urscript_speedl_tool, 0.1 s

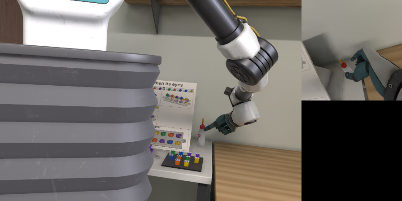R 264 249 1125, -68 57 47, 57 0 82, 28, tips 15 17 125, 15 77 126, 6 44 74, -10 41 66, -21 40 59. Base. Camera 336, 1 13 99, 100 -6 0

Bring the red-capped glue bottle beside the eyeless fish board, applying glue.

speedl(in_tool([-0.012, 0.002, 0.036, 0.00, 0.00, 0.00]), a=5)
rq_move(180)
set_thumb([0.000, 0.000, 0.000])
set_index([0.000, 0.000, 0.000])
set_middle([0.000, 0.000, 0.000])
set_ring([0.000, 0.000, 0.000])
set_little([0.000, 0.000, 0.000])
set_base([0.000, 0.000, 0.00])
